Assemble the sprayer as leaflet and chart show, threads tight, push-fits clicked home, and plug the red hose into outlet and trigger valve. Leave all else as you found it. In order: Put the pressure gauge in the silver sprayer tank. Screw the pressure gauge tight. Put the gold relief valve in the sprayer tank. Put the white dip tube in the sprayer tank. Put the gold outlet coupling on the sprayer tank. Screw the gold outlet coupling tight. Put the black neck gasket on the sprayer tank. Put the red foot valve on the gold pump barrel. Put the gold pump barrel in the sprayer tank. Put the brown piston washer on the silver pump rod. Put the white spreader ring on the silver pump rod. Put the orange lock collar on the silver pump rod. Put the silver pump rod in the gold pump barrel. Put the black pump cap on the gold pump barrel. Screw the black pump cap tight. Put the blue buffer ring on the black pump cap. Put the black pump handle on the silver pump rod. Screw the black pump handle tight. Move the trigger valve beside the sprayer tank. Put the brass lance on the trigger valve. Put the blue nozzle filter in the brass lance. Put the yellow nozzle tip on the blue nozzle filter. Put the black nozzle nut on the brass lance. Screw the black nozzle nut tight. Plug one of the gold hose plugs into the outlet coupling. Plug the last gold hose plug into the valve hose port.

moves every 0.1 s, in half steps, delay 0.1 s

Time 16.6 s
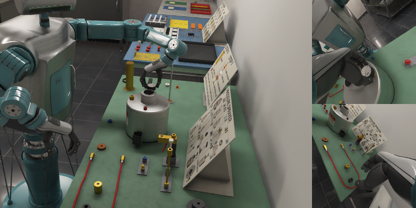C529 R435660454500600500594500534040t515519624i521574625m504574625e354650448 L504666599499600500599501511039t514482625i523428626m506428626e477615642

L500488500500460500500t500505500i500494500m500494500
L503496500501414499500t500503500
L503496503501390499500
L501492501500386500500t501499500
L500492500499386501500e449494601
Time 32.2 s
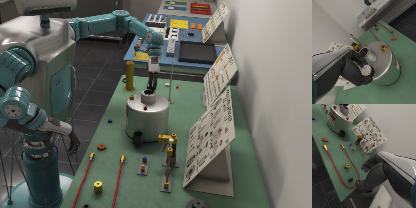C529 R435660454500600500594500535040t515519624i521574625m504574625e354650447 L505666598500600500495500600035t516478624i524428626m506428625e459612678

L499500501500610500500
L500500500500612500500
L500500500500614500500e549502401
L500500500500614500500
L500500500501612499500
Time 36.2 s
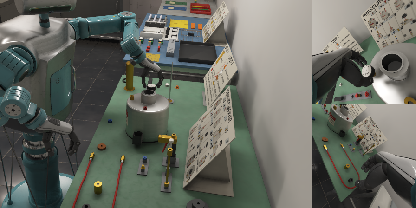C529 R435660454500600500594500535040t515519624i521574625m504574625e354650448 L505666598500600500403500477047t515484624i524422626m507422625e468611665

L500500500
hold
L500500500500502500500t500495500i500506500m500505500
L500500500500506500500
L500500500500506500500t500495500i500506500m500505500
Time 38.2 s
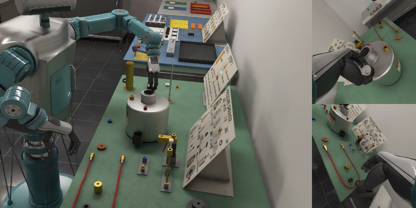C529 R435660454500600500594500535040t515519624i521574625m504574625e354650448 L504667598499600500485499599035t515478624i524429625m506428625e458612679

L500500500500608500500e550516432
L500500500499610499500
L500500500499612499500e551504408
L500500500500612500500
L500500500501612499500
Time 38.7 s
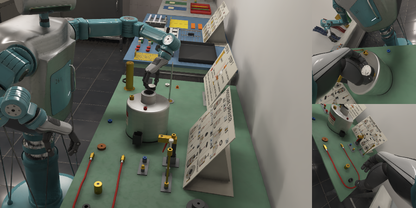C529 R435660454500600500594500534040t515519624i521574625m504574625e354650448 L505667598500600499575501566035t515479624i524429625m506428625e471615660

L500500500501608499500e528492409
L500500500503574500500
L500500500503532500500
hold
hold
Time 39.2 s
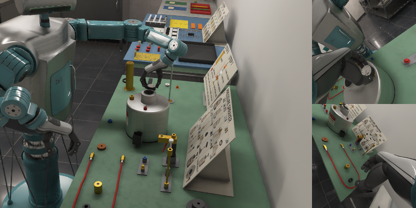C529 R435660454500600500594500535040t515519624i521574625m504574625e354650448 L505667598499600499600501508035t516479624i524429625m506429625e478614642

L500500500501496499500t499489498i499505499m500504499
L499500501500492500500t500496499i500502499m500502499
L499500501500494500500t500501500i500499500m500499500
L500498500t501501500i500499500
L500490500500502500500t501501500i500498500m500498500
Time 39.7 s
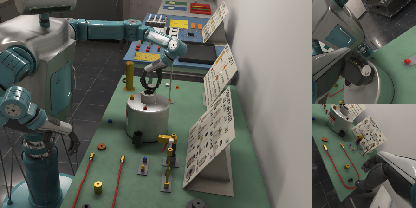C529 R435660454500600500594500534040t515519624i521574625m504574625e354650448 L504667598500600500599500511037t515481624i524428625m506428625e477615643

L500484500500500500500t501502500i500498500m500498500
L500488500500462500500t500504500i500495500m500495500
L500496500500418500500i500495500e482500566
L500498503500394500500
L500494503500390500500
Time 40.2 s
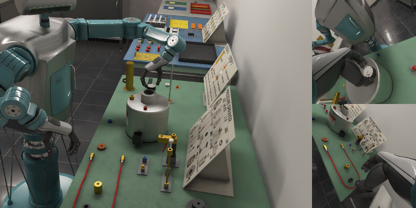C529 R435660454500600500594500535040t515519624i521574625m504574625e354650448 L505664598500600500588500547046t516484624i524423625m506423625e476614649

L500494500500388500500m500499500e452494598
L500496500500388500500
L500498500497390500500
L500500500497392500500e446482572
L500500500497400500500
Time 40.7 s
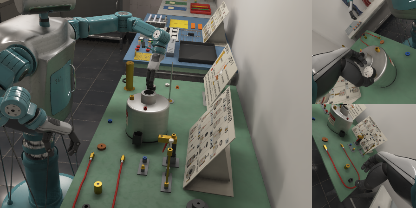C529 R435660454500600500594500534040t515519624i521574625m504574625e354650448 L505663599500600501507499600048t516485624i524422625m506422625e463613672

L499498499499412499500
L499498499499418499500
L499500499499420499500
L500500500500420500500e500502500
L501502499500412500500e515526487
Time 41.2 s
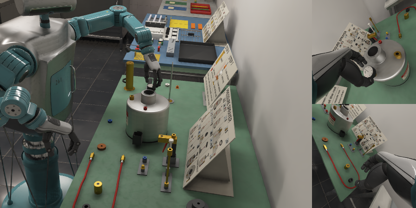C529 R435660454500600500594500535040t515519624i521574625m504574625e354650447 L504663598500600501433499574048t516485624i524422625m506422625e456607681

L501508499499398499500e532534469
L503512500499390499500
L503516500500390500500
L501512499501418499500
L500506500501462499500
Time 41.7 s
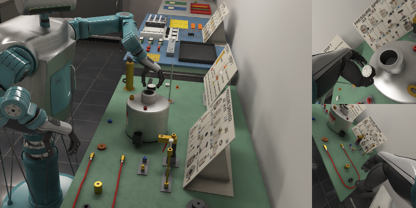C529 R435660454500600500594500534040t515519624i521574625m504574625e354650448 L505666598499600499400499492048t516485624i524422625m506422625e465613671

L499502501501490499500
hold
hold
Lt500499500m500501500
L500500500501504501500t500495500i500505500m500505500
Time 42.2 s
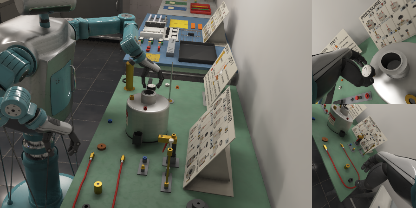C529 R435660454500600500594500535040t515519624i521574625m504574625e354650448 L505667598501600500402500482048t516485624i524422625m506422625e468614667

L500500500501508501500
Lt499495500m500505500
L500500500500504500500t499496500i500504500m500505500
Lt500496500i500504500m500505500
L500500500499508501500t500499500i499500500m500501500
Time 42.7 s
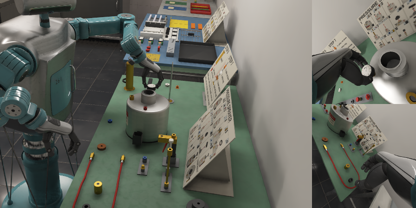C529 R435660454500600500594500534040t515519624i521574625m504574625e354650448 L505666598500600501401500487037t515480625i524427625m506428626e467614667

L500502500499540501500t500494499i499502500m500502499e478496532
L499502499500574500500t501488498i499504499m500505498
L499500501500594500500t500487497i500506499m500506498
L499500501499602501500t500487497i500507499m500508498
L500500500499598501500e467494535
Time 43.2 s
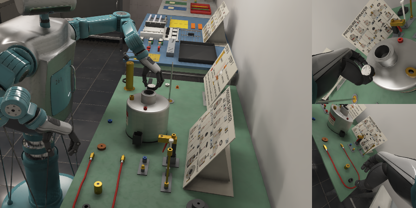C529 R435660454500600500594500535040t515519624i521574625m504574625e354650448 L504667598499600501409499541035t516478624i524428625m506428625e460614676

L500500500497590500500
L500500500497586500500
L500500500499584499500
L500500500500586500500
L500500500500594500500e533528462
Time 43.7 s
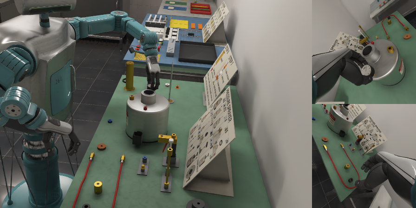C529 R435660454500600500594500534040t515519624i521574625m504574625e354650448 L505667598500600500468500595035t515478624i524428625m506428625e457614680

L500500500500600500500
L500500500500592500500
L499500499500576500500
L500500500500568500500
L499500501500566500500
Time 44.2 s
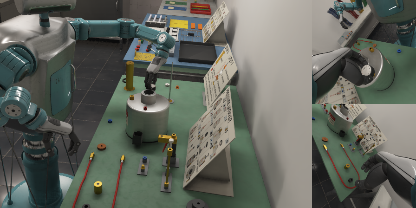C529 R435660454500600500594500534040t515519624i521574625m504574625e354650448 L505667598499600500545501589035t515478624i524429625m506428625e467620668

L499500501501566499500e531492444
L500500500501566499500
L500498500501566499500e525486441
L499498501500566500500
L499500501500566500500t496487498
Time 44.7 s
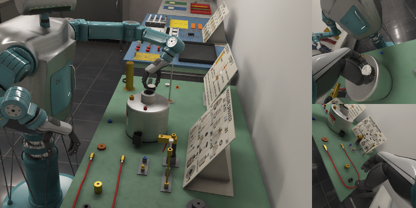C529 R435660454500600500594500534040t515519624i521574625m504574625e354650448 L505667598500600500588501547035t519479624i524428625m506429625e474619653

L500500500500562500500e515486449
L501500499501540499500t492487497
L500500497501516499500
hold
Lt489488497i499504499
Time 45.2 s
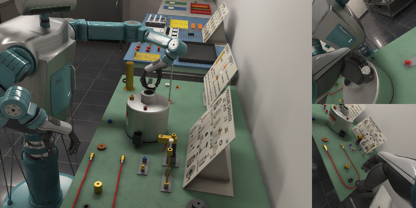C529 R435660455500600500594500535040t515519624i521574625m504574625e354650448 L504667599499600500599501513033t521477624i524430625m506428626e477616643

Lt494491498i500503499m500506498
Lt497497500i500501500m500502500
Lt500501500i500499500m500499500
Lt500501500i500498500m500499500
Lt499502500i500498500m500498500
Lt499502500i500498500m500497500
Lt498505500i500494500m500495500
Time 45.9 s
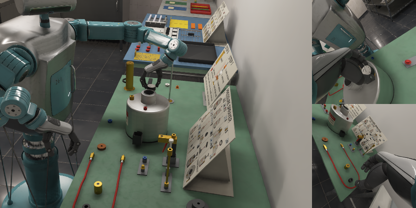C529 R435660454500600500594500534040t515519624i521574625m504574625e354650448 L504667598499600500599501513038t522480625i524428625m506427626e477616643

Lt496506500i500493500m500495500
Lt495504500
hold
L500496500
L500476500t498500499i499500500e500480500
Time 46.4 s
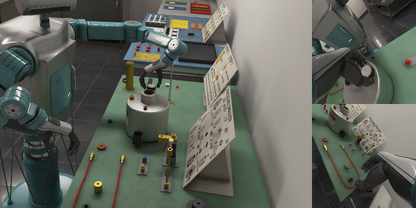C529 R435660454500600500594500534040t515519624i521574625m504574625e354650448 L504667598500600500599500513050t517486625i524421625m506421626e477616643

L501458501e500464500
L501466501t499500500e499470499
hold
hold
hold
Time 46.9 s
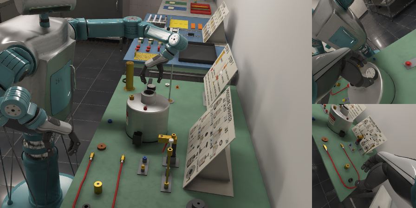C529 R435660454500600500594500534040t515519624i521574625m504574625e354650448 L505660598500600500599500513050t515486624i523421625m506421626e477611643

L500476500
L499454499
L500464500e500476497
hold
hold
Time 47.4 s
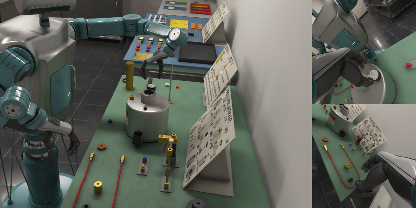C529 R435660454500600500594500534040t515519624i521574625m504574625e354650448 L504654598500600500599500513050t515486624i523421625m506421626e477608642

hold
hold
Lt500503500i500496501m500504498
Lt500511501i497487502m499521487
Lt500520500i495482500m499533467
Lt500521499i494479498m500528458
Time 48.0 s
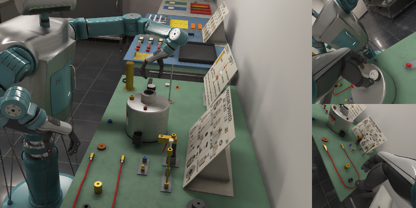C529 R435660454500600500594500535040t515519624i521574625m504574625e354650448 L505654598500600500599500513052t515489625i523415627m506428622e477607642

Lt500516498i494486497m501514467
Lm501503481
Lm501501491
hold
L500502503500496500500t500494501i500503501
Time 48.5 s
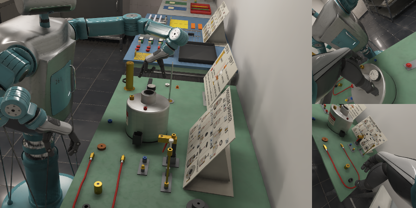C529 R435660454500600500594500535040t515519624i521574625m504574625e354650448 L505654598500600500599500513071t515511623i515394624m506456576e477607642

L498514517500474500500t500488501i500508502
L495526534499450501500t500485501i500511502
L496532545499438501500t500488500i500513501
L496532545499436501500t500488500i500511500e465510587
L494534544499436501500t500487500i500509499
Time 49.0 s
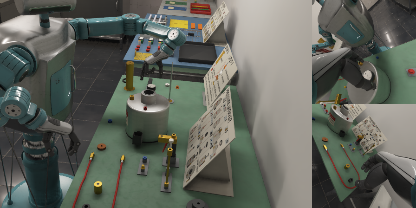C529 R435660455500600500594500535040t515519624i521574625m504574625e354650448 L504659605499600500591501543050t515497625i515406626m506457574e474611654

L496532545499436501500t500486500i500510500
L494534547499436501500t500488500i500511500
L496532545499436499500t500492500i500512500
L494532544499436499500t500499500i500510500
L494532544499436501500t500498500i500506500e437506564
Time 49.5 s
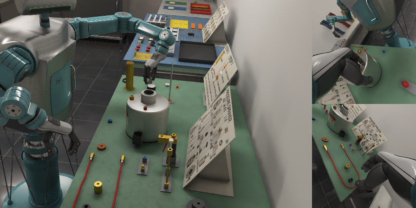C529 R435660454500600500594500535040t515519624i521574625m504574625e354650448 L503668616499600499551502586024t515479625i515423626m506457574e461614676

L494534544499436501500t500498499i500504499e434504559
L496534545499436499500t501488497i501512497m500500498e434504553
L494534547499438499500t500499500i500502500m500499500
L494532544497438500500t500495499i500506499m500500499
L494532544497436500500t499505501i499494501m500500501
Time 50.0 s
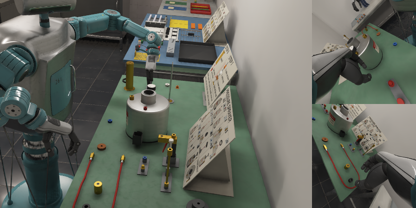C529 R435660454500600500594500534040t515519624i521574625m504574625e354650448 L501677629500600498493502600011t516472623i516436624m507457573e444616691

L494534544500436500500
L494534544500436500500
L494534544499436499500
L494534544499436499500
L494534544500436500500
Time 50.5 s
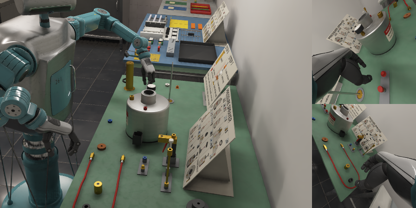C529 R435660454500600500594500535040t515519624i521574625m504574625e354650448 L500686640502600497438504579018t515477624i515430625m507457574e428617698

L496538540500442500500
L497540533499452499500
L498528517499472499500
L500510506
hold
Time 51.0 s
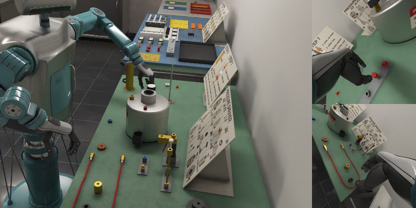C529 R435660454500600500594500534040t515519624i521574625m504574625e354650448 L498695649504600497410505543018t515477624i515430625m507457574e422618700

hold
hold
L500526500
L500552500
L500556500
L500542500
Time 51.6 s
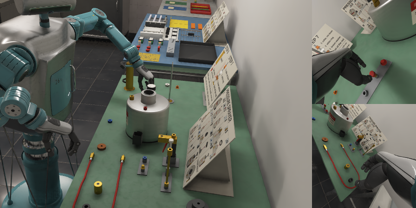C529 R435660454500600500594500534040t515519624i521574625m504574625e354650448 L498701649504600498410504543018t515477624i515430625m507457574e424619699

L497524500
hold
hold
hold
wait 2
L503498503
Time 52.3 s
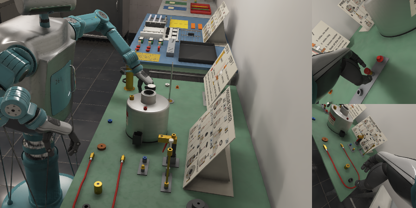C529 R435660454500600500594500535040t515519624i521574625m504574625e354650448 L498707649504600498410505543018t515477624i515430625m507457574e427620698

hold
hold
hold
Lt500496500i500504500
hold
Lt500496500
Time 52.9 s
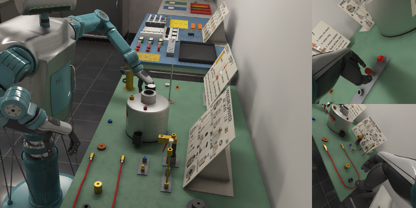C529 R435660454500600500594500535040t515519624i521574625m504574625e354650448 L499706650504600498410505543018t515476624i515430625m507457574e427620698

Lt500496500i500504500
Li500504500
Lt500497500i500504500
Lt500497500i500504500
Lt500497500i500504500
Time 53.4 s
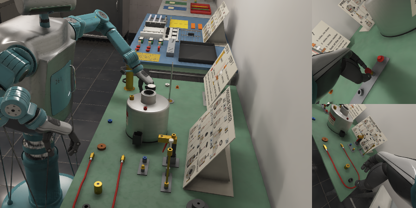C529 R435660454500600500594500534040t515519624i521574625m504574625e354650448 L499706650504600498410505543009t515470624i515436625m507457574e427620698

Lt500501500i501500500
Lt501497499i501503499
Lt501494498i501506498m500500497
hold
Lm500500497
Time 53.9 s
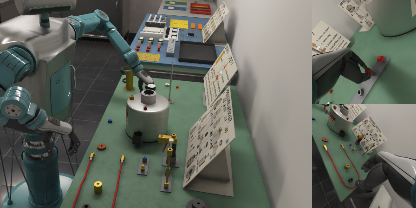C529 R435660454500600500594500534040t515519624i521574625m504574625e354650448 L499706650504600498410505543006t515469624i516438625m507457572e427620698

Li500506498m500500497
Li501506498m500500497
Lt500494499m500500497
Lm500500497
L500490500m500500497
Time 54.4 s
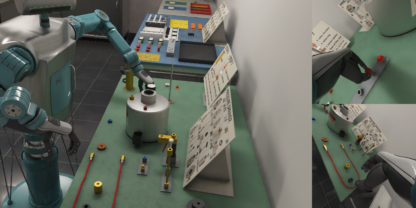C529 R435660454500600500594500534040t515519624i521574625m504574625e354650448 L499706650504600498410505543006t515469624i516439625m507456568e427620698

L500472500
L499468499m500500497
L499482499
hold
Lm500499499
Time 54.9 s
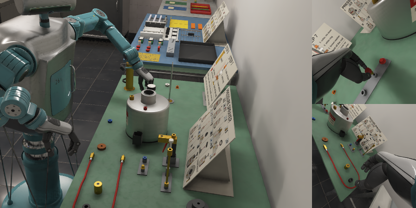C529 R435660454500600500594500534040t515519624i521574625m504574625e354650448 L498702649504600498410505543006t515469624i516439625m507456564e424619699

hold
L501474501
L501430501
L500396500
L499388499
L500388497e472494507
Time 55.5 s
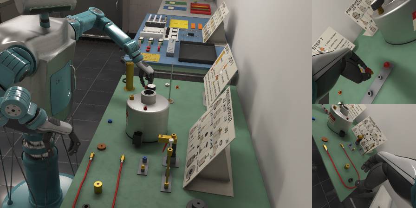C529 R435660454500600500594500535040t515519624i521574625m504574625e354650448 L499689650504600498410505543007t515469624i516439625m507455563e419617700

L501388499e480498503
L501388499e490496502
L500390497e503494500
L499408480
L501434455501500501500
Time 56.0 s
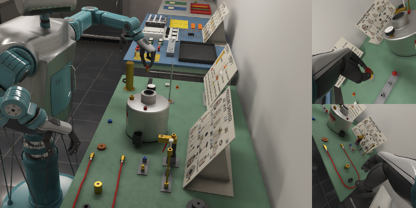C529 R435660454500600500594500535040t515519624i521574625m504574625e354650447 L498659649504600498410505543007t515469624i516439625m507455563e415615701

L506462429
L514484406e577484479
L518498393499500501500t501493498e592478469
L518500388
L513500386
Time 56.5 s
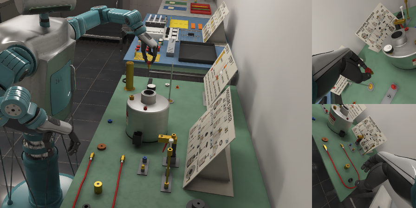C529 R435660454500600500594500534040t515519624i521574625m504574625e354650448 L501649629503600498410504543007t515469624i516439625m507455563e432611697

L506502382500500500500
L495500383499500501500
L485500384499500501500e581478425
L482500387
L484500389500500500500
